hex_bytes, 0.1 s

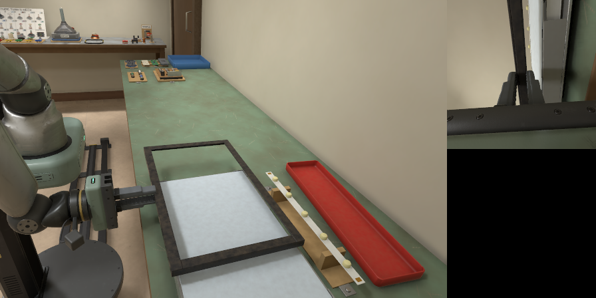R -134 397 495, 94 0 33, 0 100 0, 14. Base. Camera 461, 3 48 88, 100 -6 0

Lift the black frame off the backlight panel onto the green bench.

800800800800800800FFF800976800
